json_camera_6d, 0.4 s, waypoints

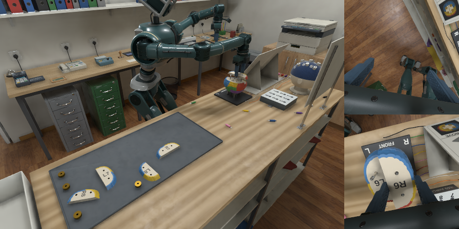R 429 -265 1245, 6 81 58, 78 -41 48, 53. L 329 -562 1472, 2 83 56, -12 55 -82, 110. Base. Camera 642, -2 -83 -56
{"right": {"position": [0.429, -0.265, 1.245], "rotation": [-0.626, -0.423, 0.656, 0.778, -0.405, 0.481], "gripper": 0.053}, "left": {"position": [0.329, -0.562, 1.472], "rotation": [0.992, 0.051, -0.111, -0.121, 0.554, -0.824], "gripper": 0.110}, "base": [0.000, 0.000, 0.000]}

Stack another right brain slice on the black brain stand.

{"right": {"position": [0.429, -0.247, 1.257], "rotation": [-0.626, -0.423, 0.656, 0.778, -0.405, 0.481], "gripper": 0.043}, "left": {"position": [0.329, -0.562, 1.472], "rotation": [0.992, 0.051, -0.111, -0.121, 0.554, -0.824], "gripper": 0.110}, "base": [0.000, 0.000, 0.000]}
